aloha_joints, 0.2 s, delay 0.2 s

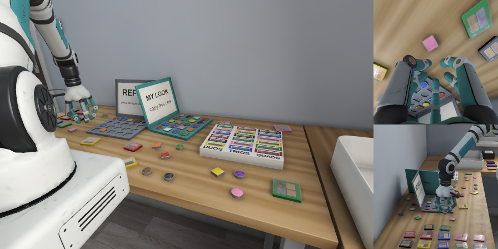R joints -41 40 86 -2 52 54, 526 400 47, 4 -1 -100, 98 -19 4, 39, tips 0 -28 147, 27 -9 147, 16 22 147, -16 22 147, -26 -8 147. Torso joints 531. Base. Camera -74 -318 333, 86 33 -38, 34 -94 -4
[-0.720, 0.689, 1.509, -0.038, 0.913, 0.934, 0.24, 0.000, -0.028, 0.147, 0.027, -0.009, 0.147, 0.016, 0.022, 0.147, -0.016, 0.022, 0.147, -0.026, -0.008, 0.147, 0.531, 0.000, 0.000, 0.000]

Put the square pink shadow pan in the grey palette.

[-0.793, 0.712, 1.524, 0.001, 0.901, 1.067, 0.24, 0.000, -0.028, 0.146, 0.027, -0.009, 0.147, 0.016, 0.022, 0.147, -0.016, 0.022, 0.147, -0.026, -0.009, 0.147, 0.531, 0.000, 0.000, 0.000]
